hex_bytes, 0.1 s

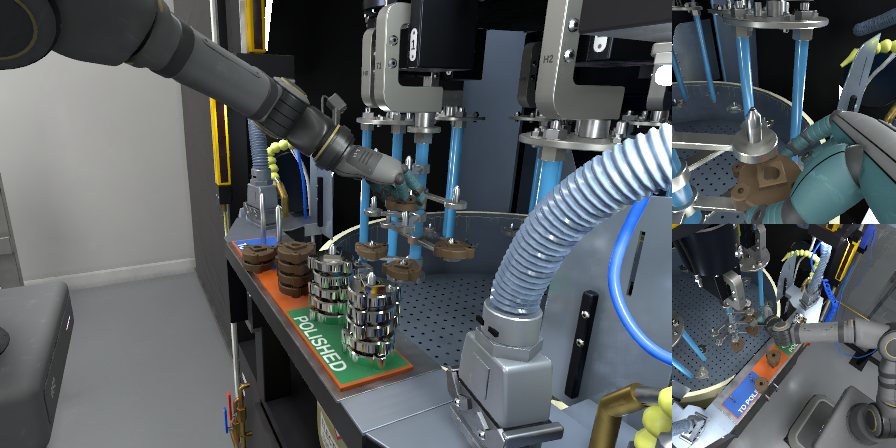R 98 147 616, 46 73 50, 74 0 -67, 32, tips 13 9 104, 13 69 105, 6 38 52. Base. Camera 1163, 0 29 96, 100 -1 0

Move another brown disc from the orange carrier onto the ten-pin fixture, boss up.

7D67FC83D800800800CAF800800800800800800800800800800800800
